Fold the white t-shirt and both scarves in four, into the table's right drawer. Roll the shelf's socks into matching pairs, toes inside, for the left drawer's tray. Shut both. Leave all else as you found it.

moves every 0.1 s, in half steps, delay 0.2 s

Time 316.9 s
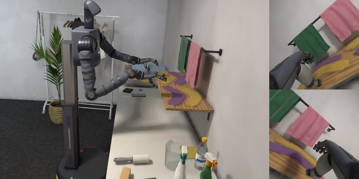C520 R554628636572570501570428500070t515504625i521589625m504589626r487590622l473589609e434649624 L549629739571570501430571499069t515495625i521411626m504411625r488410621l473412610e452618813

R506432565504496500500t500499500i500499501 L506434525496504496500i500499500
R508422579506494501500t500504500i499497500m500499499 L509422533496506496500t500495500i500501500m500501500
R510428581506494501500t500499500i500499500m500500499r500499500l500502500e561478474 L513428535494506495500t500499500i500501500r500501500l499497499e541476496
R513430578504494500500t500505500i500497500m500499500e566472464 L517428532494504495500t500495500i500502500m500502500
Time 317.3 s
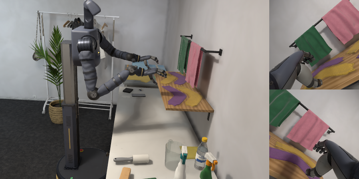C520 R554618644572569504569428500070t515504625i521589626m504589626r487590622l473589609e443648629 L550619741573569499431573500069t515495625i521411626m504411625r488410621l473412610e452612817

R515432570504494500500t500500499i500501500e568466460 L520430526496504496500t500501500i500499500m499500500
R517434570506494501500e570460459 L524432526496506496500i500500499
R517434570506494501500t500499500i500501500e570456461 L525434529494506495500l500498499
R519436572506494501500l500499500e568450462 L527436529494504495500i500501500
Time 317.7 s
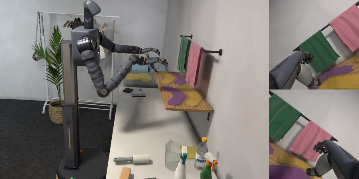C520 R557602659572569510569428500066t515507624i521587626m504588625r487589622l473591609e460641629 L554602747574567494433575500065t515492625i521412626m504412625r488411621l473412609e453603822

R519436574506494501500r500499500e564448466 L527438529494504495500m501500500r500501500
R521438570506494501500e561444468 L529440529495504493500
R521440568506494501500t500501500e557442471 L532444527497504494500l499497499
R524440567506494503500i500499500l500499501e556432465 L532446525496504496500t501496500i500503500m500502500
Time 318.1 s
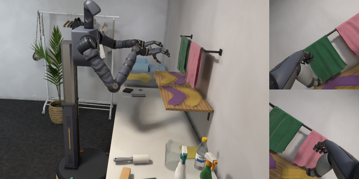C520 R561587674571568515569428500067t515506624i521588625m504588625r487589622l473590609e478629631 L559587751576564489436577500067t515494625i521412625m504412625r488412621l474413610e455596824

R528442567506494503500i499500500r500499500l499500501e556420459 L534446523494504497500t500501500i500499500m499500500
R534444568504496504500t500505500i500497500m500498500e555412455 L538450524496504498500t500494500i500503500m500502500l499497499
R542444566t500501500i500499500m500499500l500499500e552402463 L542452524496504496500t500501500i500499500m500501500r500501500l499498499
R550444565502498504500t500505500i500497500m500498500e543402470 L548452525496504496500i500501500
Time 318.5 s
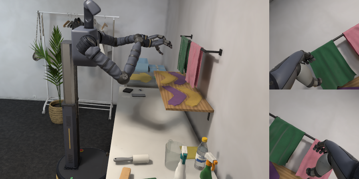C520 R566574688570569520570429500066t515507624i521587625m504588625r487588622l473590609e493611632 L566574755577561484438578500064t515492625i521413626m504413625r488412621l473413610e459591824

R556446564503498506500t500499500i500500499r500499500e531420491 L552454523496504498500t500502500
R564448563503498506500i500501500l499502499e521436510 L558456520496504498500l499498499
R570448563504496504500i500501500l499502499 L560458520496504498500r500501500l499497499
R574450561504496504500 L565460518498504498500t500496500i500502500m500502500
